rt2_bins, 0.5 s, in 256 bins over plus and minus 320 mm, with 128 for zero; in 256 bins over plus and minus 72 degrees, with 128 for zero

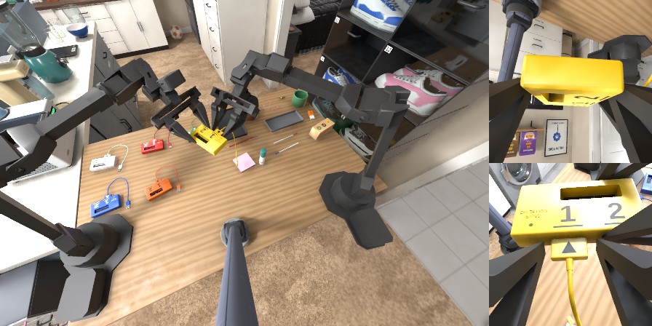R 244 -9 289, -55 58 -60, 75 66 -5, 39. L 241 45 294, -59 -54 -60, 67 -74 2, 54. Camera -93 -13 653, 51 -10 -86, -20 -98 0

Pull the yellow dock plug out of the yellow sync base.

0 128 128 128 128 128 128 195 128 128 128 128 128 128 83
